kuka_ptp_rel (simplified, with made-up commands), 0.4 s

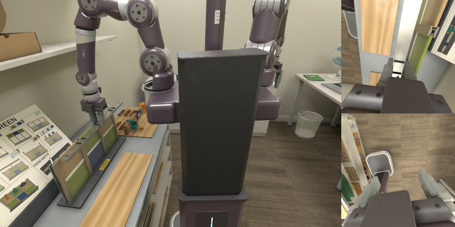R joints 35 16 21 124 0 19 -35, 296 -355 333, 0 0 -100, 0 -100 0, 94. L joints 84 10 53 101 0 15 87, 89 480 263, 0 0 -100, 15 99 0, 26. Torso joints 919. Base. Camera -637 115 683, 88 4 -47, 2 -100 -5

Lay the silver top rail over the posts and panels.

L: PTP_REL {A1 -1.66, A2 -1.15, A3 -1.45, A4 0.41, A5 -0.18, A6 2.18, A7 1.85}
L: GRIP(17.1)
